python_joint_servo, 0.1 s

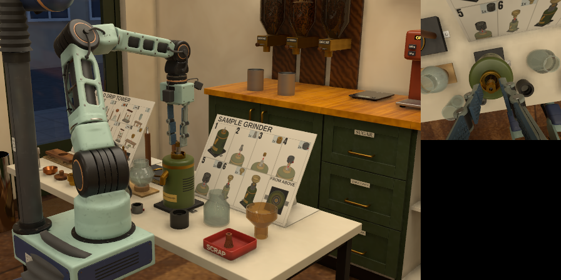R joints -75 38 -73 91 37 78 172, 473 220 232, 1 0 -100, 9 -100 0, 34. Torso joints 245. Base. Camera -605 -959 656, 70 67 -26, 69 -72 0
arm.servo_j([-1.306, 0.669, -1.274, 1.596, 0.652, 1.360, 3.008])
arm.gripper.move(0.034)
torso.move(0.245)
base.move(0.000, 0.000, 0.000)

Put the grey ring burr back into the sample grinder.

arm.servo_j([-1.326, 0.682, -1.330, 1.572, 0.670, 1.410, 2.952])
arm.gripper.move(0.040)
